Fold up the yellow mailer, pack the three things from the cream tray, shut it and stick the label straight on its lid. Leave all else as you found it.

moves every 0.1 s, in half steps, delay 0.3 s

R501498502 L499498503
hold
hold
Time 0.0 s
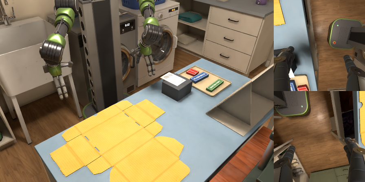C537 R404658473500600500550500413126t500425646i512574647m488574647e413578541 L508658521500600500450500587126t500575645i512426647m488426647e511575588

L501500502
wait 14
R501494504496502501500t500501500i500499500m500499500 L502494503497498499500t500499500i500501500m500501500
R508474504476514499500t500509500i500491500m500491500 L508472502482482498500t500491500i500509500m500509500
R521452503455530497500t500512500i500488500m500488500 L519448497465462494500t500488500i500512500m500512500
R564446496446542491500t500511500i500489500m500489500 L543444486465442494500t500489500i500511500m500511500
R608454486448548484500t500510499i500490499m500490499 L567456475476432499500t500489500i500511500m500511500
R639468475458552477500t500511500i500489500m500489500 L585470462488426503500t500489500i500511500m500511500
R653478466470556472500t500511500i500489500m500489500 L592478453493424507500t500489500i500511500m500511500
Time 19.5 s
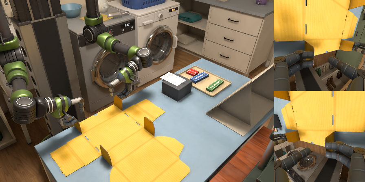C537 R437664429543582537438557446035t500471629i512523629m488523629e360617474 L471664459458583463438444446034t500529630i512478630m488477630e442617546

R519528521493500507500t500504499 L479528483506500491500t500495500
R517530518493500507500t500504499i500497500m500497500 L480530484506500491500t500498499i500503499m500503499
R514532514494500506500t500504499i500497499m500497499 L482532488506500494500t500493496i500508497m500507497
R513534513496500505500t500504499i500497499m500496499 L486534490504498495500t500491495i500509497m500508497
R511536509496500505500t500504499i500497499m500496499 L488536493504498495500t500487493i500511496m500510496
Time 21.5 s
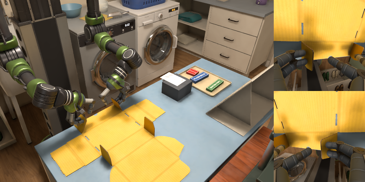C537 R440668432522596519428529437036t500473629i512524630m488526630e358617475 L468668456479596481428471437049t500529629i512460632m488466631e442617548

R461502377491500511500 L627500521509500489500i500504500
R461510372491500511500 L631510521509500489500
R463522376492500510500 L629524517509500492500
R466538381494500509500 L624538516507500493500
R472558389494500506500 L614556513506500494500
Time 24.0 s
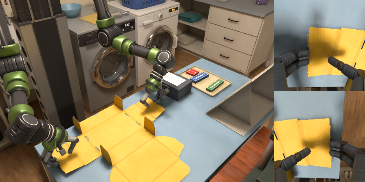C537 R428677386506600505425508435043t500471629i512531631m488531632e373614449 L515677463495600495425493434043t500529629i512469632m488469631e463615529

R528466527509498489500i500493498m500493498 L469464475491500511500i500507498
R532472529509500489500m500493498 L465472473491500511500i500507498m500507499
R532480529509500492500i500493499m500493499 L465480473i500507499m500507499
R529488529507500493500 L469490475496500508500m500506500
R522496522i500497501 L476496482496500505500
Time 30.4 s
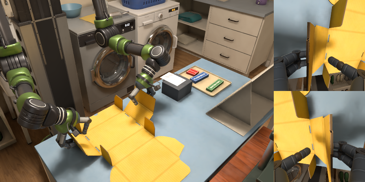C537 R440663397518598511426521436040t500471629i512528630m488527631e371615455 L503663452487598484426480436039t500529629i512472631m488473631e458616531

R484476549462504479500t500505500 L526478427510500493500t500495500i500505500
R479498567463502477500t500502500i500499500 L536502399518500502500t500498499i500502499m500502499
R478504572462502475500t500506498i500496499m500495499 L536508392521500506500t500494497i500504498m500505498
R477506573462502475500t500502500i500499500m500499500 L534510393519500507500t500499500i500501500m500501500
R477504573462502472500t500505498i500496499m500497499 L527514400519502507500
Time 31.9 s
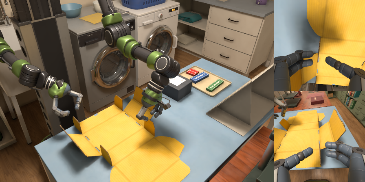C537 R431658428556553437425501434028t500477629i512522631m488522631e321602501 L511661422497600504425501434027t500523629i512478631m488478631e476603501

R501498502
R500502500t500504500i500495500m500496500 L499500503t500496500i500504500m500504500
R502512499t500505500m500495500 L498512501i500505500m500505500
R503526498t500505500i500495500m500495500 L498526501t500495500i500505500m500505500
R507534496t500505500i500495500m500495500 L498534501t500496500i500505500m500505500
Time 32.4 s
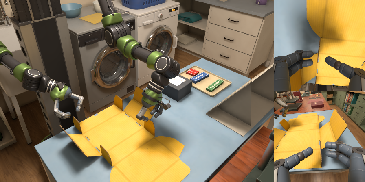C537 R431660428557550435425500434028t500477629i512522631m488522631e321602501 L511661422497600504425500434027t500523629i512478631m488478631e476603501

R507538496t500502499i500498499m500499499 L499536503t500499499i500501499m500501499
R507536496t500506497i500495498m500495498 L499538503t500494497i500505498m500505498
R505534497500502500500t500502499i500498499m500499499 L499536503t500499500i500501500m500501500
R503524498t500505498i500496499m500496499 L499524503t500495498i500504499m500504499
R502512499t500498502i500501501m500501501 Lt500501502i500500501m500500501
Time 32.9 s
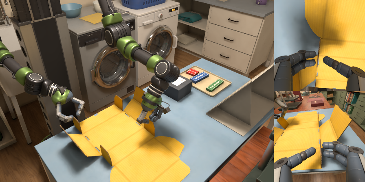C537 R432666427557550435425500434015t500483629i512515631m488516630e323604499 L511667422497600504425500434016t500517629i512484630m488485631e476602501

Rt500501500i500499500m500499500 Lt500499500i500502500m500502500
Rt500501502i500497501m500498501 Lt500499502i500503501m500503501
Rt500503501i500496501m500496501 Lt500497501i500504500m500504500
Rt500503501i500496501 Lt500496501i500504500m500504500
Rt500504500i500495500m500496500 Lt500496500i500505500m500505500
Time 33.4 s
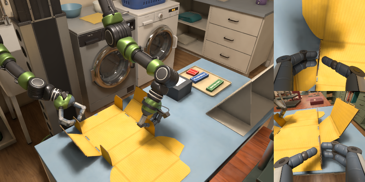C537 R433671426557550434424500435010t500486628i512513630m488514630e325606497 L511672422497600504425500434010t500514628i512487630m488487630e476602500

Rt500505500i500495500m500495500 Lt500495500m500505500
Rt500502500i500499499m500495500 Lt500499500i500504500m500502500
Rt500501500i500499499m500500501 Lt500495497i500503498m500503498
Rt500506496i500495497m500496497 Lt500489492i500507495m500507495
Rt500512491i500490494m500492494 Lt500485488i500510493m500511493
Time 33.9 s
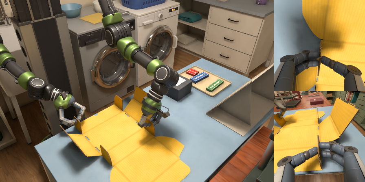C537 R433671426557550434424500435000t500491629i512507631m488509630e325605497 L511672422497600504425500434000t500510630i512492631m488493631e476602501

Rt500515488i500487492m500488492
Rm500489493 Lt500486490i500511493m500512493
Rt500514490 Lt500487491i500511494
hold
hold
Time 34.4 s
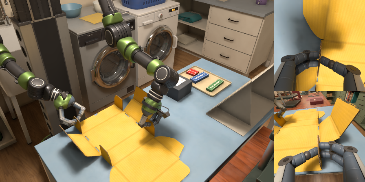C537 R433671426556550434424500435000t500492628i512507630m488507630e325606497 L511672422497600504425501434000t500508628i512493630m488493630e476602501

R501498502 L498498501497500499500
R504496499507498507500 L496496505491500494500
R508492494516498513500 L491492508484500487500
R509490492522500519500 L489490512478500481500
R509490489523500521500 L487490513477500479500
R509490489523500521500 L487490513477500479500
R510492486525500519500 L487492513477502479500
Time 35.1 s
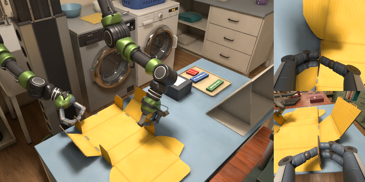C537 R434670426555555437424500434000t500492628i512507630m488507630e326606497 L511671422500600500425500434000t500508628i512493630m488493630e474605504

R510494486526500521500 L486492514475502481500
R513492487526500521500 L486494514474500479500
R513494487526500521500 L484494516474500479500
R513494487525500519500 L484494516474500479500i500512492
R513496487525500519500t500513491m500487492 L484494516475502481500
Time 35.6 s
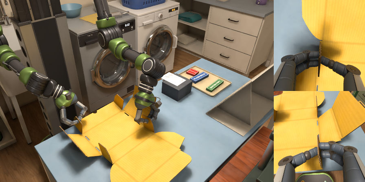C537 R436669424545573448424500434000t500492628i512507630m488508630e333609495 L509669425516597483425501434000t500508628i512493630m488493630e464612517

R513496487526500521500 L484496516475502481500
R513498487526502521500 L484498516477500479500
R513498487526502521500 L484500516474500479500
R513500487525500519500 L483500514474502479500
R513502487525500519500 L484500516474502479500
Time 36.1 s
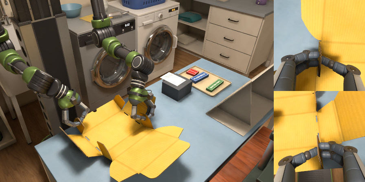C537 R438669421532587463425500434000t500493628i512507630m488508630e343613488 L507668427531589465425500434000t500508628i512493631m488493630e455616529

R513504487526500521500 L484500516475502481500
R514506486526500521500 L482504517477502479500i500513491m500511494
R520510479522500519500 L477508523479500483500
R526518473519500514500 L471516532483500485500
R532536465513500508500 L462530540489502491500
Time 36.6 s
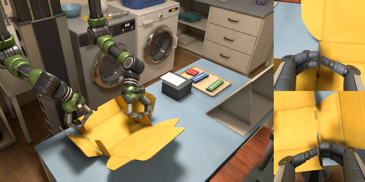C537 R440669418517596480424500435000t500493628i512507630m488508630e355616478 L505668430544575450425500434000t500508628i512493631m488493630e447617541

R534548461 L456546546495502496500
R526544471 L464544536
hold
Rt500511493i500487492m500487493 L492516506
hold
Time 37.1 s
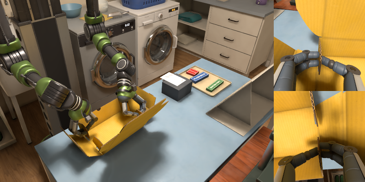C537 R446674411506599492425500434000t500493627i512507631m488508629e368616464 L499672437551564442425500434000t500508628i512492629m488493630e439616553

hold
hold
R501508502 L496512501497500495500t500487491i500513494m500512492
Rt500509495i500490493m500490495 L494514499492498491500
Rt500503499i500496498m500496499 L493518500487496487500
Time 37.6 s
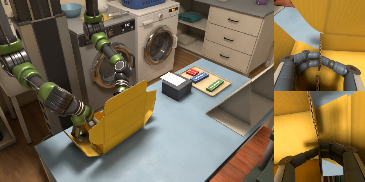C537 R447676410506600492425500434000t500493627i512507631m488508629e369616463 L497674439551563442425500434000t500508628i512492629m488493631e439616554

Rt500499500i500501500m500500501 L496518501487494487500
R501504502t500498500i500502500m500502500 L497516499492496491500
Rt500497500i500503500m500503500 Lt500486490i500511495m500511493
R500500500t500496500i500504500m500504500
R500494500t500490501i500510499m500509501
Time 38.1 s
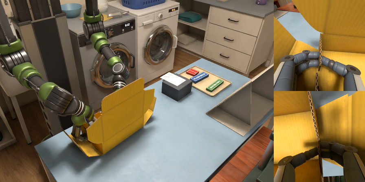C537 R447676410507599492425500434000t500492628i512508632m488508629e369616463 L497674439557555439427500431000t500508628i512493629m488493630e438616556

R497470502t500492501i500508499m500507501 L497516499
R493448507t500496501i500504499m500503501
R491430508t500491501i500509500m500508501
R490426507
R493418493501502490500m500507500
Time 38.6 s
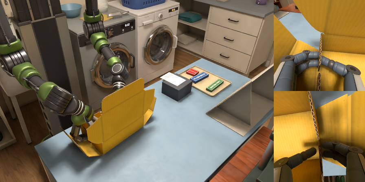C537 R447675411507599492424500434016t500483628i512516631m488516630e369617464 L497674439558555440428500430000t500508628i512493629m488493630e439616556

R492414477500502478500
R487414458501502468500t500491502i500509502m500510502
R478424442499502462500t500487508i500512507m500511507
R464452428499502460500m500510507
R449484416499502460500t500493505i500507505m500507505
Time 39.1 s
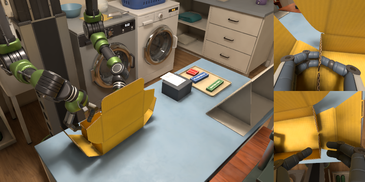C537 R445657410513599492424505435033t500475629i512525631m488524631e367617465 L497674439558555440428500430000t500508628i512493629m488493630e439616556

R438506411501502461500
R437516412500502464500
R446528423504502466500
R459540438507502471500
R472552454512500475500
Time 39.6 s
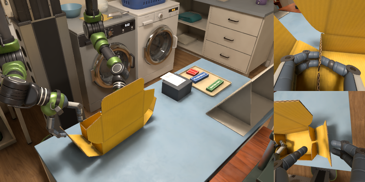C537 R435648392545589492429530436059t500461637i512538639m488537638e365617463 L497674439558555440428500430000t500508628i512493629m488493630e439616556

R482554466514500481500
R491540482509500489500
R497520492
hold
hold
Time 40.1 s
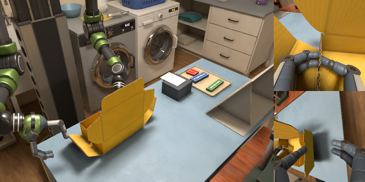C537 R428656381562579498437548439060t500461637i512538639m488538638e365616456 L497674439558555440428500430000t500508628i512493629m488493630e439616556

hold
hold
hold
R503500498
hold
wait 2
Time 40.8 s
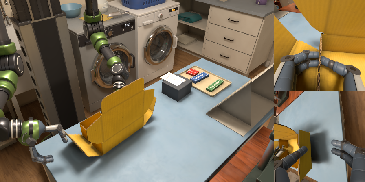C537 R428659380563578499437550440060t500461637i512538639m488538638e365616454 L497674439558556440428500430000t500508628i512493629m488493630e439616556

R514522510506500494500
R529540522511502488500
R545536532510502486500
R558514536507504488500
R565498541502504492500
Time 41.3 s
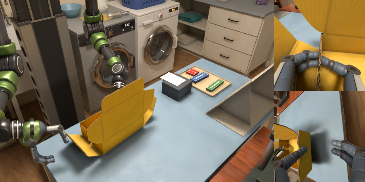C537 R429661381564576500438552441060t500461637i512538639m488538638e365615454 L497674439558555440428500430000t500508628i512493629m488493630e439616556

R566494545498504494500
R562494550497504495500
R559498552495504496500
R558502555490504499500t500499501
R559506557484506501500
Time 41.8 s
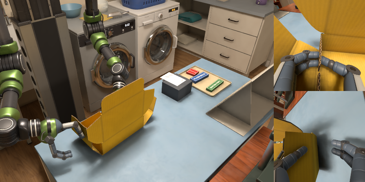C537 R442663390570571501441558444059t500461637i512538639m488538638e366616458 L497674439558556440428500430000t500508628i512493629m488493630e438616556

R559510557477508506500
R555514554475508509500t500501498i500499499m500499499
R542520537471506514500t500504499i500497499m500497499
R524526518468504517500t500509498i500494499m500494499
R511528502466504518500t500515496i500489497m500489497
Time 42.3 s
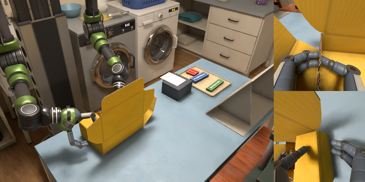C537 R455664402569572490438551441060t500461638i512538639m488538638e363617469 L497674439558556440428500430000t500508628i512493629m488493630e439616556

R506530498467504519500t500520493i500485496m500484496
R505528497472502519500m500484496
R503524498478502514500t500512491i500485490m500480490
R502524499482500512500t500506492i500489491m500485492
R502522499483500511500t500501497i500494496m500492496
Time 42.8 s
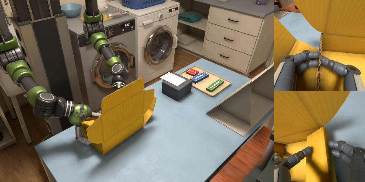C537 R459669404558575469430526434035t500477632i512527635m488531635e359617474 L497674439558555440428500430000t500508628i512493629m488493630e439616556

R501522502483500511500t500498503i500500502m500500502
R499522503485502510500t500497505i500503505m500504505
R497520499489502509500m500504504
R497516495494500506500t500500501i500496497m500497498
R496512493498500504500t500503498i500493495m500494496
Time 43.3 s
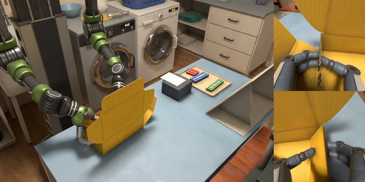C537 R458673403550574455428508431027t500481629i512524633m488526632e357617475 L497674439558555440428500430000t500508628i512493629m488493630e439616556

R496510493498500504500t500508495i500490494m500491495
R496510493t500512492i500490495m500490495 L496516498494502494500
R497508495497500502500t500510494i500493497m500493497
R494510494497500502500i500494498
R494510494498500504500t500510494i500493498m500495498
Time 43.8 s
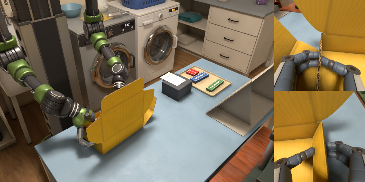C537 R458675402548574453427503431020t500483628i512520630m488521630e358617475 L497674439558556440428500430000t500507628i512493629m488493630e439616556

R493516497t500512493i500493498m500494498
R493520497t500513492i500493498
R494524499500500500500t500514492i500492498m500493498
R494524499t500512493i500492498m500493499
R496524501t500511494i500492498
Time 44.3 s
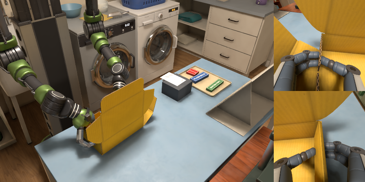C537 R457676401546574451427500431014t500486626i512516628m488517628e358617474 L497674439558556440428500430000t500507628i512493629m488493630e439616556

R496528501t500510495i500490497m500492498
R496532501t500510495
R497534502m500492497
R497534502
Rt500509495i500490496m500491497
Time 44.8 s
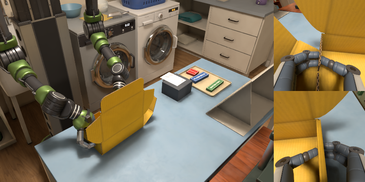C537 R457678401545575450426499432007t500491625i512514628m488515628e358617474 L497674439558556440428500430000t500507628i512493629m488493630e439616555

hold
Ri500489497
hold
Rt500507496i500490497m500492498
R497534502t500505497i500492497m500494498
R497536502t500504498i500493498m500495499
R497538502t500503499i500494498m500496499
R497540502i500494499
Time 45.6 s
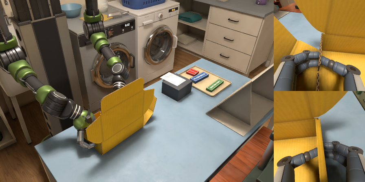C537 R457678401543575450426498433004t500493625i512514628m488514628e359617474 L497674439558556440428500430000t500507628i512493629m488493630e439616555

R498540501t500502500i500495499m500497500
hold
hold
R498530501496492493500t500503498i500494498m500495499 L496514498t500490493i500509496m500509495
R498526501494494494500t500508495i500490496m500492497 L495512496t500496498i500503499m500503498
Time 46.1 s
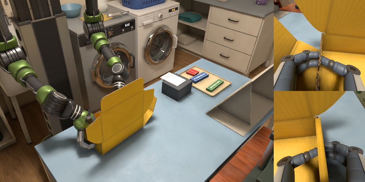C537 R457679401542576451425498434005t500492625i512514629m488514628e359617473 L497674439558556440428500430000t500507628i512493629m488493630e439616555

R499522503493494497500t500509494i500489495m500491496 Lt500501500i500499500m500499500
R499518503492492496500t500510494i500488495m500490496 L495510496t500502500i500498500m500498500
L496508498t500503500i500497500m500497500
R501518502494494494500 L497504499t500504500i500496500m500496500
L495482503t500510501i500491501m500490500
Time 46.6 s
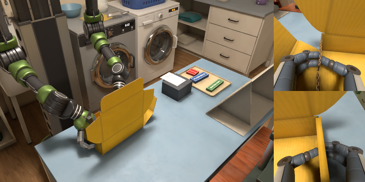C537 R456679401540576450425495434004t500493625i512514629m488514629e359617473 L497674439558556440428500430000t500508628i512492629m488492631e439616556

R501518502496496493500 L493458507t500505501i500495501m500494500
L491438508t500511501i500489501m500489500
R498518501 L493430512497500499500t500509501i500490501m500491500
L498428516501502509500t500508500
L506426520504504521500t500503500i500497500m500497500
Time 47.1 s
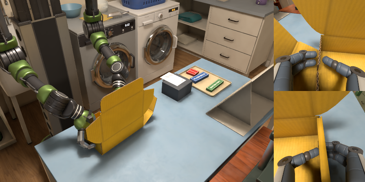C537 R456679401540576449427494432004t500493626i512514629m488513629e358617474 L496671440558554439428500431015t500517629i512485630m488484631e438615558

L513428523507504532500t500509500i500491500m500491500
L519432528508504538500t500513508i500488507m500488507
L532450537509506539500
L544468548511506541500t500507506i500492506m500492506
L555488557511508541500
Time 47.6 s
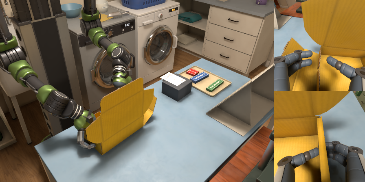C537 R456679401540576449427494432004t500493626i512514629m488513629e359617474 L496655444551561439427493432035t500527630i512475631m488475631e434614561

L561502563511508541500
L565510565511506541500
L565516562511506541500
L558526551503506537500
L547538538496504529500
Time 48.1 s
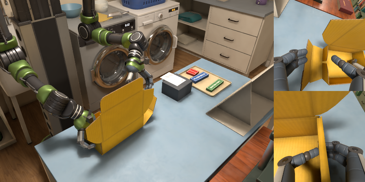C537 R456679401541576449427494432004t500493626i512514629m488513629e359617474 L505648455526577441428475435059t500539637i512462638m488462638e435616550

L535548524489502524500
L527550516488500518500
L517536508491500511500
hold
hold
